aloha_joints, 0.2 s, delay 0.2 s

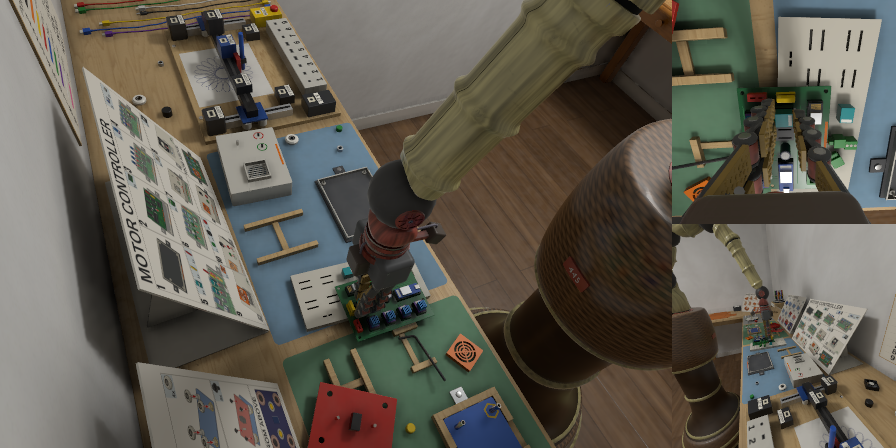R joints 6 29 40 87 1 23 -13, 575 -52 55, 1 0 -100, 11 -99 0, 18. Torso joints 378. Base. Camera 788 252 755, -24 -54 -81, -96 28 10
[0.100, 0.511, 0.694, 1.515, 0.017, 0.409, -0.224, 0.14, 0.378, 0.000, 0.000, 0.000]

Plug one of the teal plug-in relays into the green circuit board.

[0.097, 0.489, 0.688, 1.528, 0.013, 0.427, -0.218, 0.09, 0.378, 0.000, 0.000, 0.000]
